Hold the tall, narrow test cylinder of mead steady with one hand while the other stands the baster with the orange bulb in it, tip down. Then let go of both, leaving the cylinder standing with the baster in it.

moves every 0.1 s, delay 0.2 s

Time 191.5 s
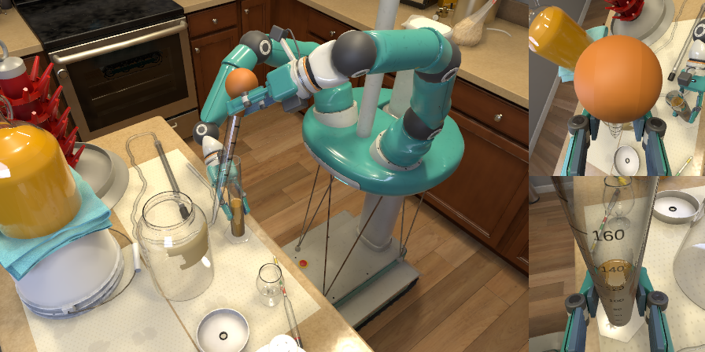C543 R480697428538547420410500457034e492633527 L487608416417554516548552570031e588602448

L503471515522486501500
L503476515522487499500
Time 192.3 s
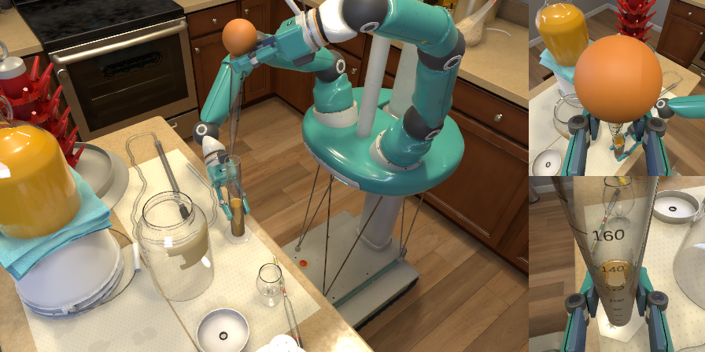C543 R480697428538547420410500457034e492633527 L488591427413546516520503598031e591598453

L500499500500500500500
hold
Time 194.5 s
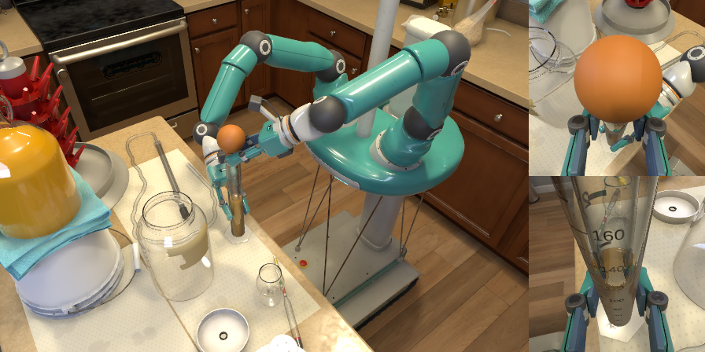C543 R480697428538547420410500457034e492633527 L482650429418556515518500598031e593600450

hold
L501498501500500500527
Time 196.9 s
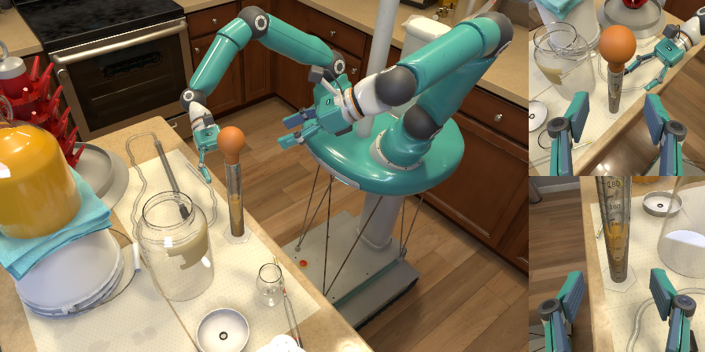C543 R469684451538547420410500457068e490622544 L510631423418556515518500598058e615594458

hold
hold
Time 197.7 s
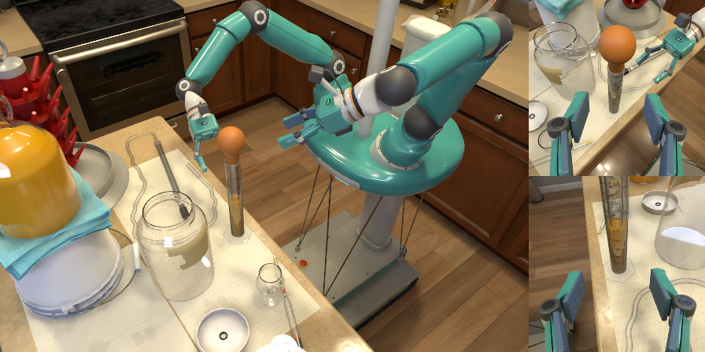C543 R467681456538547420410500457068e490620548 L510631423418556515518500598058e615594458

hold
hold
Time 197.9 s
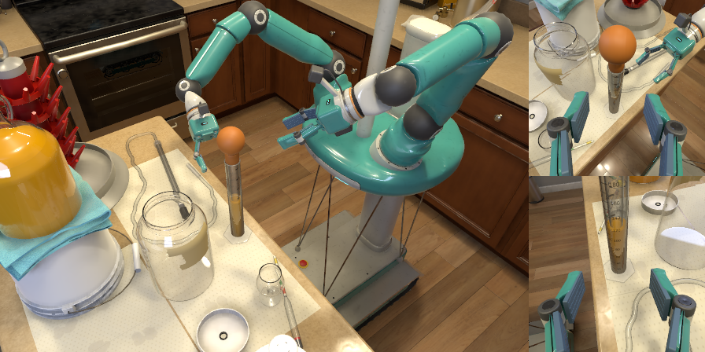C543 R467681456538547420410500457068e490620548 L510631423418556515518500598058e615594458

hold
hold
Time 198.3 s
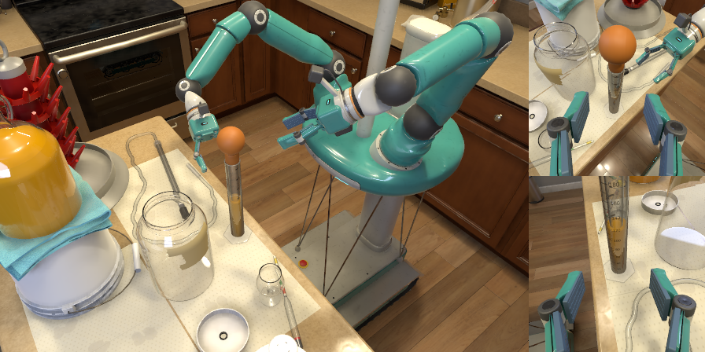C543 R467681456538547420410500457068e490620548 L510631423418556515518500598058e615594458

hold
hold
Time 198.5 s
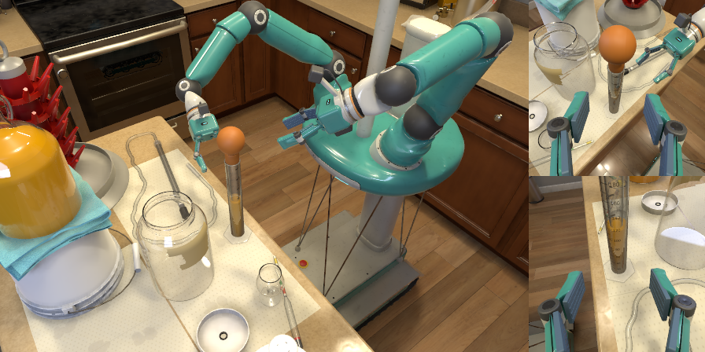C543 R467681456538547420410500457068e490620548 L510631423418556515518500598058e615594458

done
